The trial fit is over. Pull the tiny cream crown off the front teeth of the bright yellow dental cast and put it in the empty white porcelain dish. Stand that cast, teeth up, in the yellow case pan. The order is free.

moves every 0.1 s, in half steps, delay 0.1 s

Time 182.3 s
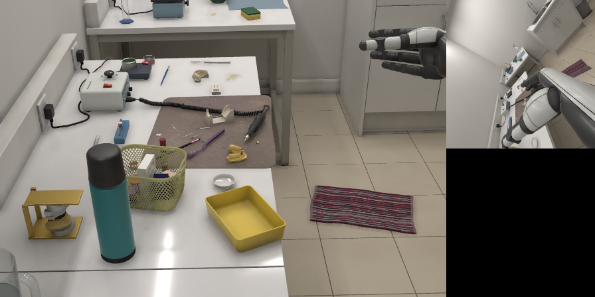C531 R575615552406508534535524591137t521485675i530648677m506649678r482650673l460647646e701540508

hold
Ri499500500m500498500
Ri497500500m500473498r500485502l500497502
Ri494500500m501437479r501441491l502469509
Ri493500499m502423446r502416458l509424494
Rm503445439r503430424l510414454
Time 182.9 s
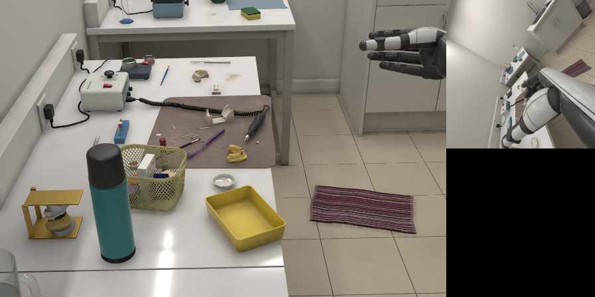C531 R575615552406508534535524591119t521485675i525648677m506600666r483608670l462626654e701540508

Rm502477457r502468434l506445436
Rr501494470l501486451
Rm500498491r501500497l501501482
Ri499501500m500500493r501501496l501502491
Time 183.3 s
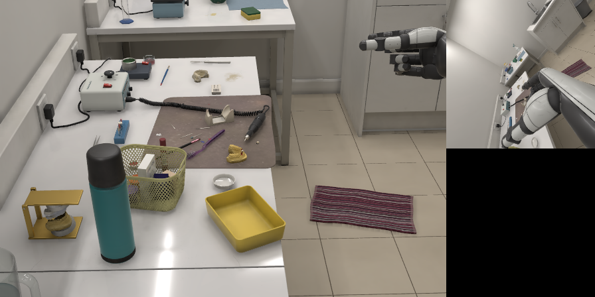C531 R575615552406508534535524591097t521484675i522643678m509562612r485556598l469555591e701540508

R499502504501498498500t500506501i500496500
R496508507502498494500t500511501i500490500
R487520519503494484500t500513501i500488500
R479536533507488471500t500513500i500489500
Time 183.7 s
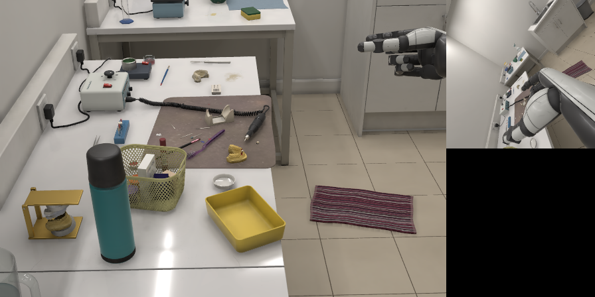C531 R574616553406511533534522591085t522493676i522635678m509562605r486557594l470556585e700540508

R474548542510482463500t500512500i500488500
R470554545509480459500t500512500i500488500
R470552545509480459500t500513500i500489500
R468554546510478457500t500512500i500488495
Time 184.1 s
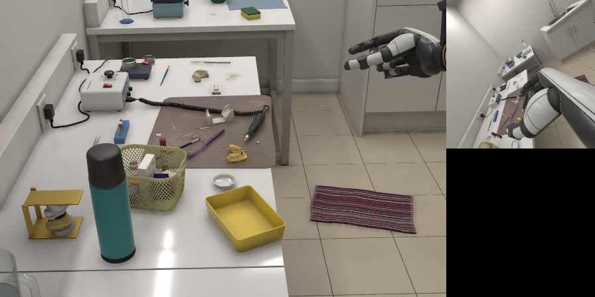C531 R567628561409535522526507596062t522508677i522620678m509562605r486557594l470556585e696540508

R468554546512476458500t500510499i500488488
R465554548511472459500t500509494i501488481
R466554546511470459500t500510487i502490484
R466554546511470459500t501508485i502490491
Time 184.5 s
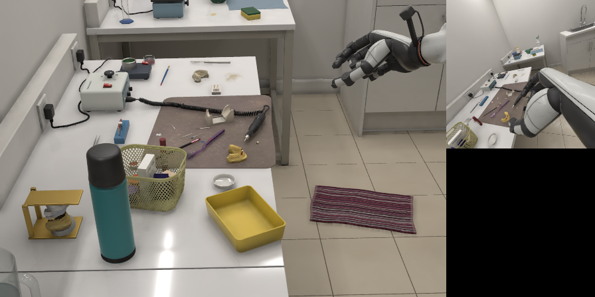C531 R560641570420560509506493600039t522523673i522603662m509562605r486557594l470556585e686540510

R465556548511468461500t500503491i502490497
R465556548512464464500t501506490i501490499
R466556546514460465500t501510493i501489500
R465554543514460465500t502511495i500495500
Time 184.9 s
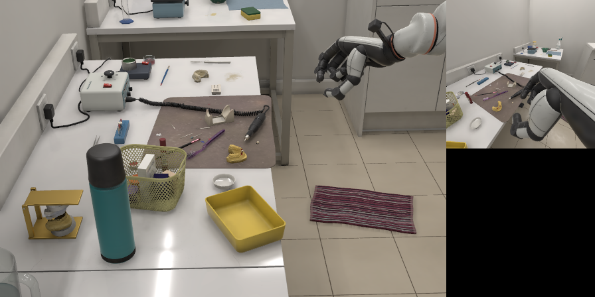C531 R552657581443582495472486595021t523533656i525589657m509562605r486557594l470556585e671544520

R462554544513458466500t501508498i500495500
R462556544514454469500t501505500
R465556543516454470500t500509500
R461556542516450471500t500500499i501496498
